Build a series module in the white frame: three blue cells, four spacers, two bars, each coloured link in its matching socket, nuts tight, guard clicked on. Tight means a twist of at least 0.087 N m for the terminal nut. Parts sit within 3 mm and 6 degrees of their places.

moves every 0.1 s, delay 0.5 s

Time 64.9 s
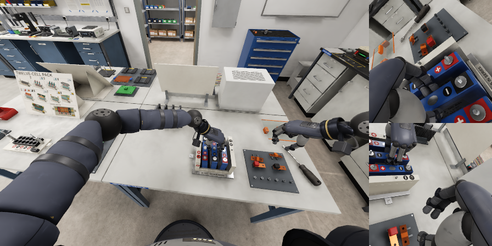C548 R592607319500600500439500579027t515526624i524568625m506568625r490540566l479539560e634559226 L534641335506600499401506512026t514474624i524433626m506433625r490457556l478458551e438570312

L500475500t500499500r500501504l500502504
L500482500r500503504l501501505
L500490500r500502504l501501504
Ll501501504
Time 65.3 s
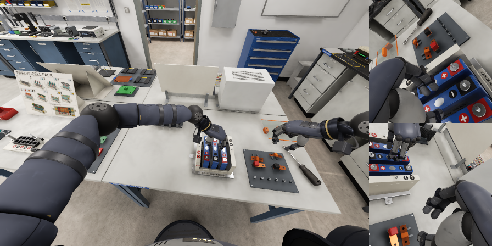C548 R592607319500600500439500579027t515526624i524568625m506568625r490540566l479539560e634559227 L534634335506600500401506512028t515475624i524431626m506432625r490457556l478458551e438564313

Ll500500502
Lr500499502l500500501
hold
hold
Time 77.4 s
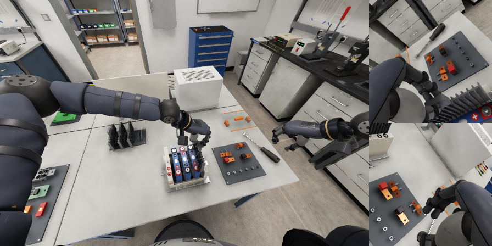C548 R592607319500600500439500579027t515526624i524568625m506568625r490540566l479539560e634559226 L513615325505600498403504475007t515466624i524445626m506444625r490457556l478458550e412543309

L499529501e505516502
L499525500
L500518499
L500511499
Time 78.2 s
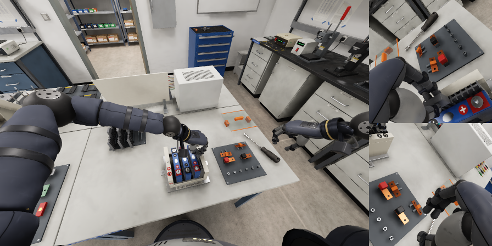C548 R592607319500600500439500579027t515526624i524568625m506568625r490540566l479539560e634559226 L513634325504600497403504475007t515466624i524445626m506444625r490457556l478458550e415553310

Lt502487496i498509496m500505498
L499500500t501496499i499503499m500502499
Lt500501500i500499500m500499500
Lt500502500i500498500m500498500
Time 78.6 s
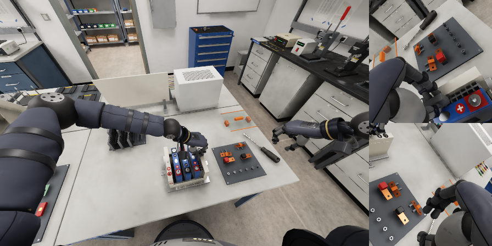C548 R592607319500600500439500579027t515526624i524568625m506568625r490540566l479539560e634559226 L513636325504600498403504475007t515466624i524445626m506444625r490457556l478458550e415555310

L499498500t500503500i500497500m500497500
L499493500t500504500i500496500m500496500
L499487500t500503500i500493500m500495500r500501504l500501504
L494484502t500499500i500495499l500501503
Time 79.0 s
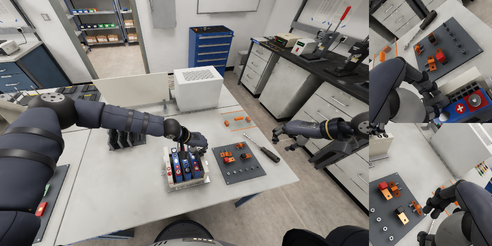C548 R592607319500600500439500579027t515526624i524568625m506568625r490540566l479539560e634559226 L513636325504600498403504475008t515467624i524444626m507443625r490457556l478458550e415555310

L486484506t500498500r500502506l501502506
L471488513r500501503l500501502
L458492519501501500500l501502503
Re500500500 L450497522i500501500r500500502l501501503e464501482
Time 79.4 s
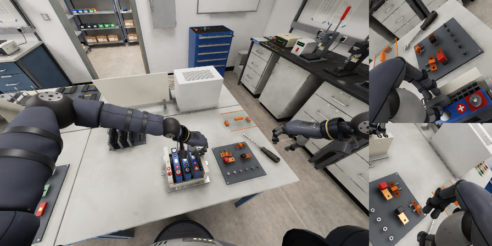C548 R592607319500600500439500579027t515526624i524568625m506568625r490540566l479539560e634559226 L512634325504600497403504475016t515471624i524440626m507439625r490457556l478458551e415554310

L447499523e464506480
L446499524r500500502e467510479
L447499524r500500502l500500501
L447499524501501501500r500500502
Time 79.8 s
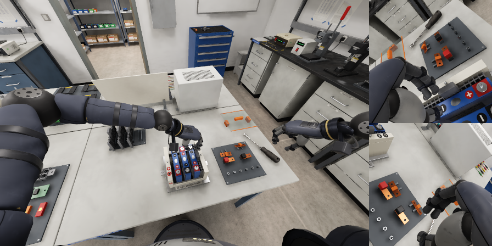C548 R592607319500600500439500579027t515526624i524568625m506568625r490540566l479539560e634559227 L503628330504600498403504475018t515470624i524436625m507437625r490459562l478460556e408550308

L447500524
L447499524e485507486
L446499524e488505488
L447499525501501500500e491505490
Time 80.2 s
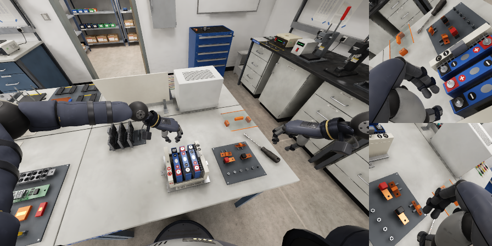C548 R592607319500600500439500579027t515526624i524568625m506568625r490540566l479539560e634559226 L480627340505600499403504475018t515470624i524437625m507437625r490459564l479461559e393552299

L447500524e495505494
L447499524
L447499524
L450502523501501501500
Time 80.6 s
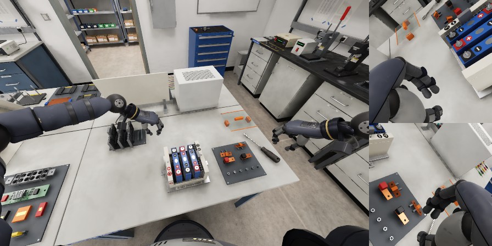C548 R592607319500600500439500579027t515526624i524568625m506568625r490540566l479539560e634559226 L457626351504600499403504476018t515470624i524437625m507437625r490459566l479461559e383557291

L456505520
L469509514
L483512508
L493508503
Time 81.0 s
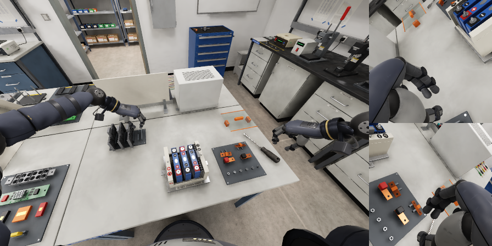C548 R592607319500600500439500579027t515526624i524568625m506568625r490540566l479539560e634559227 L433626362504600500403504477018t515470624i524437625m507437625r490459566l479461559e380560288

hold
L500500500
hold
L500501500t500503500i500497500m500497500
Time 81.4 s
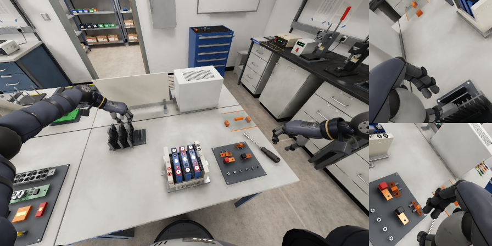C548 R592607319500600500439500579027t515526624i524568625m506568625r490540566l479539560e634559226 L416629369504600501403504478018t515470624i524437625m507437625r490459566l479461559e384564291

L500506501e502499501
L501512501
L501515501
L501516500500500501500
L501513500
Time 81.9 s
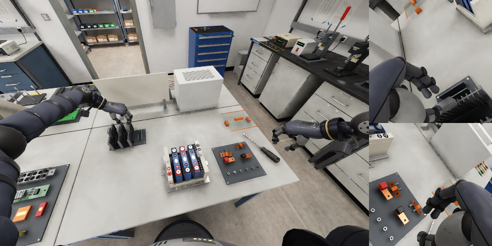C548 R592607319500600500439500579027t515526624i524568625m506568625r490540566l479539560e634559227 L415631370504600501403504478018t515470624i524437625m507437625r490459566l479461559e385565292

L500509500
hold
L500501500
hold
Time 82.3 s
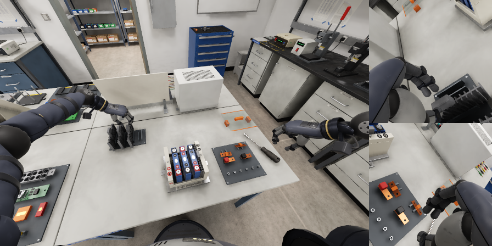C548 R592607319500600500439500579027t515526624i524568625m506568625r490540566l479539560e634559226 L416635370504600501403504478024t515472624i524434625m507434625r490459566l479461559e387566293

hold
Lt500494500i500504500m500505500
hold
Lt500494500i500504500m500505500
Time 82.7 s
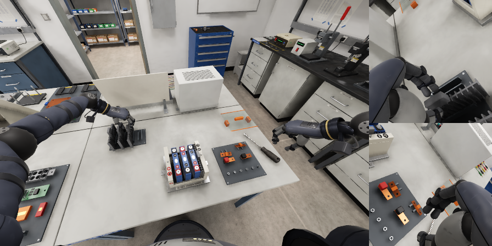C548 R592607319500600500439500579027t515526624i524568625m506568625r490540566l479539560e634559226 L416639370503600501403503478024t515473624i524434625m507434625r490459566l479461559e388569293

Lt500495500i500505500m500506500
Lt500496500m500506500
Li500505500m500506500
Lt500500499i499505500m500500499
Lt501492498i499502499m499504498
Lt502484495i499504498m499506497r500500497l500499498
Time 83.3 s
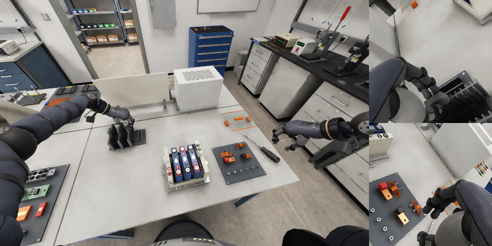C548 R592607319500600500439500579027t515526624i524568625m506568625r490540566l479539560e634559226 L416639370503600501403503478014t515467624i524438625m507438625r490459566l479461559e388569293

Lt502479493i499506497m499509496l501500497
L500494500t502481493r500500497l501499497
L500484500i498508497m499510496r500500497l501499497
L501477499
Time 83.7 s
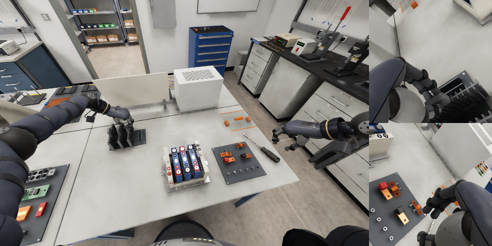C548 R592607319500600500439500579027t515526624i524568625m506568625r490540566l479539560e634559227 L416639370503600501403503478009t515467625i524442626m507442626r490459566l479461559e388569293

L502475497r500500497l500500498
L511476493r500500497l500500498e489484493
L526479486e487483491
L540481479t501483494r500499498l500499498e486485488
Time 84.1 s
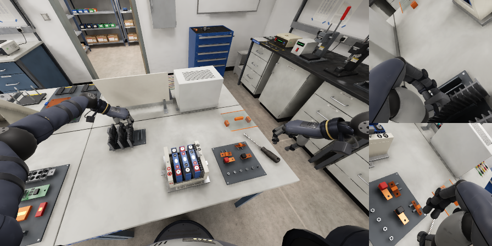C548 R592607319500600500439500579027t515526624i524568625m506568625r490540566l479539560e634559226 L416638370503600501403503478007t515464624i524442625m506442626r490459563l479461557e388568293

L548482474e488487489
L552482472e493487494
L553482471r499499499l500499499e497488498
L553483472e500487501
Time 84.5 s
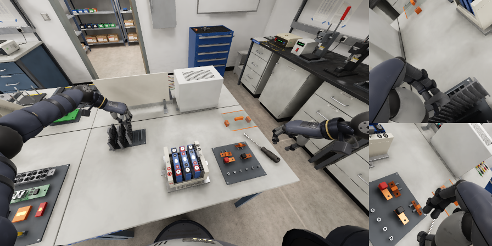C548 R592607319500600500439500579027t515526624i524568625m506568625r490540566l479539560e634559226 L418628369502600501403503478007t515464624i523442625m506443626r490459559l479460554e384562291

L552484472e504487506
L550484473e507487508
L545486475e509486509
L537489480e509488509
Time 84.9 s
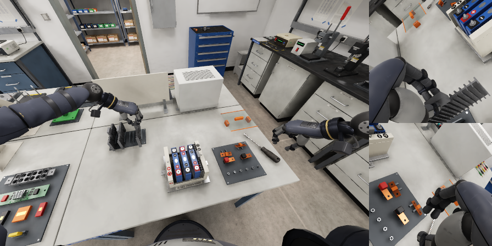C548 R592607319500600500439500579027t515526624i524568625m506568625r490540566l479539560e634559227 L438620358502600501403502478007t515464624i523442625m506443626r491459557l479459552e379556287

L527493485e510492509
L522494488e508492507
L521496489e508494507
L521496489e510493508
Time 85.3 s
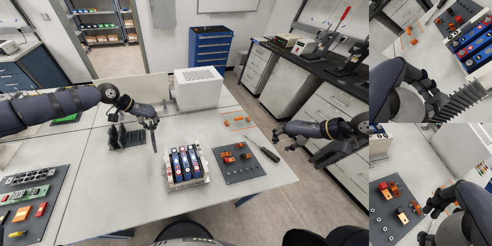C548 R592607319500600500439500579027t515526624i524568625m506568625r490540566l479539560e634559226 L460614346502600501403502478007t515464624i523442625m506443626r490458557l478458551e380551288

L519498490
L519499489t500483494r500499499
L521499489
L522499488
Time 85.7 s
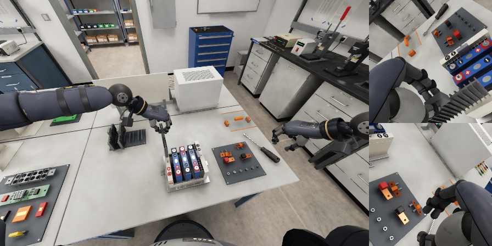C548 R592607319500600500439500579027t515526624i524568625m506568625r490540566l479539560e634559227 L474610339502600501403503478007t515464624i523442625m506443626r490458557l478458551e384546292

L522499488
L522500488
L519500489e514492508
L518500490
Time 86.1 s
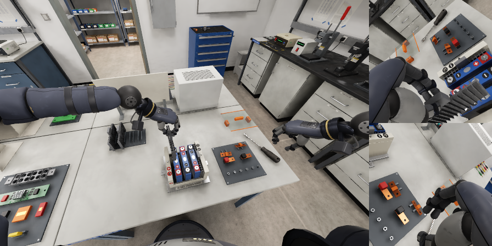C548 R592607319500600500439500579027t515526624i524568625m506568625r490540566l479539560e634559226 L483608334502600501403503478007t515464624i523442625m506443626r490458556l478458551e388543296

L518499490
L516503491
L513508493
L508509495
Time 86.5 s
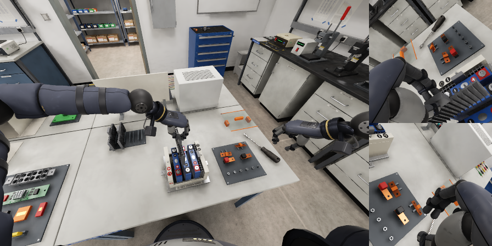C548 R592607319500600500439500579027t515526624i524568625m506568625r490540566l479539560e634559226 L493608329503600501403503478007t514464624i523442625m506443626r490457556l478458551e395541300

L503505498
hold
hold
hold
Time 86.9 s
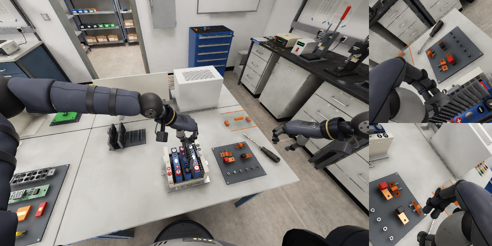C548 R592607319500600500439500579027t515526624i524568625m506568625r490540566l479539560e634559227 L500609324503600501403503478007t514464624i523442625m506443626r490457556l478458551e401538303

hold
L500500500
L499503499501501499500
L498505499502502498500t499483494
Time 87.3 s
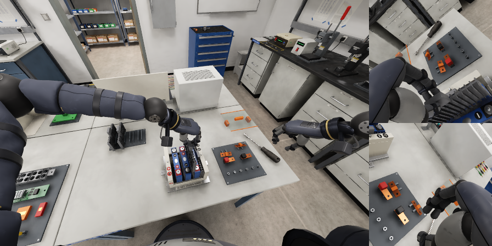C548 R592607319500600500439500579027t515526624i524568625m506568625r490540566l479539560e634559226 L503611323503600501403503478007t514464624i523442625m506443626r490457556l478458551e403539304

L498505499
L499504499501501499500
L500505499
L500505499
L500505500
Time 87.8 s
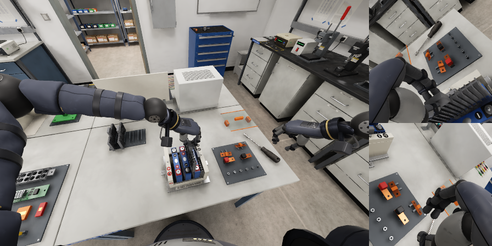C548 R592607319500600500439500579027t515526624i524568625m506568625r490540566l479539560e634559226 L502612323503600501402503478007t514464624i523442625m506443626r490457556l478458551e402540304

L500503500
hold
hold
L500509500e504502502
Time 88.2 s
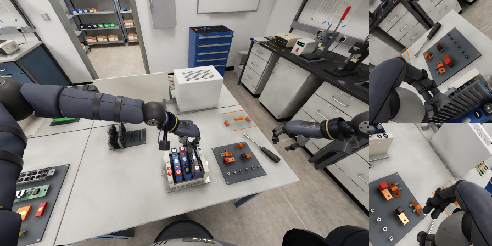C548 R592607319500600500439500579027t515526624i524568625m506568625r490540566l479539560e634559227 L502614323505600503402506480007t514464624i523442625m506442626r490457556l478458551e402542304

L500520500
L500528500
L500532500
L500529500
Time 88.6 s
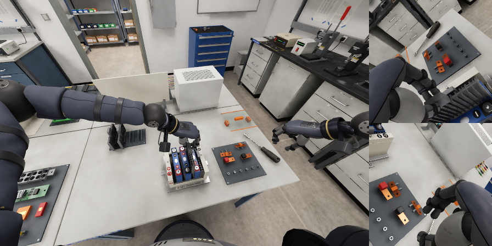C548 R592607319500600500439500579027t515526624i524568625m506568625r490540566l479539560e634559226 L502615323505600503402505480007t514464624i523442625m506442626r490457556l478458551e402543304

L499524500
L499518499
L500512499
L500505500
